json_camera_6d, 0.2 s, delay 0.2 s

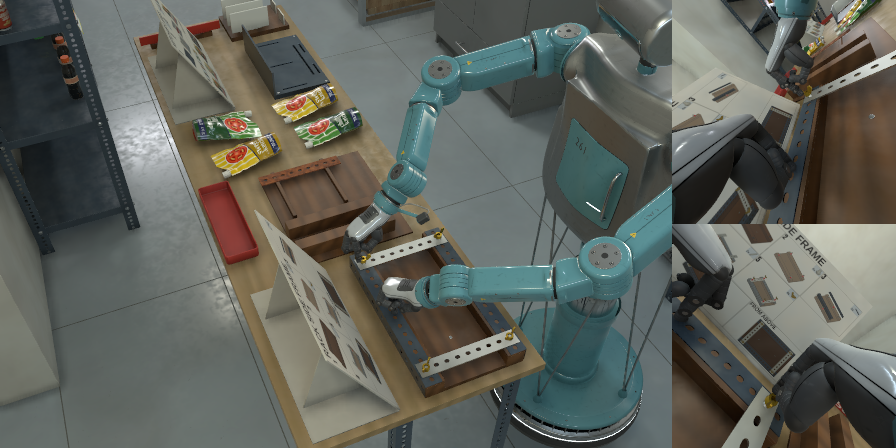R 53 79 1710, -12 76 63, -88 22 -43, 0, tips 21 44 80, 18 46 124, 6 44 75. L 127 192 1613, -13 64 75, 88 43 -21, 0, tips 21 -44 80, 18 -44 123, 6 -44 75. Base. Camera 2178, -3 -71 -70
{"right": {"position": [0.053, 0.079, 1.710], "rotation": [0.465, 0.607, -0.644, -0.877, 0.218, -0.428], "gripper": 0.000, "thumb": [0.021, 0.044, 0.080], "index": [0.018, 0.046, 0.124], "middle": [0.006, 0.044, 0.075]}, "left": {"position": [0.127, 0.192, 1.613], "rotation": [0.462, -0.633, 0.621, 0.877, 0.429, -0.215], "gripper": 0.000, "thumb": [0.021, -0.044, 0.080], "index": [0.018, -0.044, 0.123], "middle": [0.006, -0.044, 0.075]}, "base": [0.000, 0.000, 0.000]}

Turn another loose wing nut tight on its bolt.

{"right": {"position": [0.076, 0.063, 1.728], "rotation": [0.463, 0.610, -0.643, -0.878, 0.217, -0.426], "gripper": 0.000, "thumb": [0.022, 0.044, 0.081], "index": [0.017, 0.050, 0.125], "middle": [0.006, 0.044, 0.075]}, "left": {"position": [0.129, 0.200, 1.619], "rotation": [0.462, -0.631, 0.624, 0.879, 0.421, -0.225], "gripper": 0.000, "thumb": [0.021, -0.044, 0.081], "index": [0.016, -0.052, 0.126], "middle": [0.006, -0.044, 0.075]}, "base": [0.000, 0.000, 0.000]}
